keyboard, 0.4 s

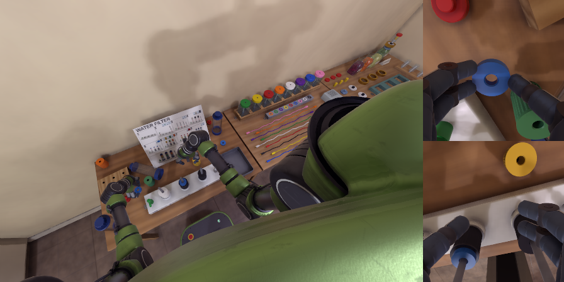R -128 844 354, -2 100 1, 96 1 28, 50, tips 0 -34 145, 12 33 146, -12 33 146. L -433 955 227, 0 100 0, 6 0 100, 31, tips 0 23 145, 12 -25 147, -12 -25 147. Base. Camera 1010, 0 87 50, 100 0 0

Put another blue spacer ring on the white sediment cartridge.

R> d67 f22 w62 e15 j2 L> d51 r76 s7 e10 x15 index 0 2 -1 middle 0 3 0
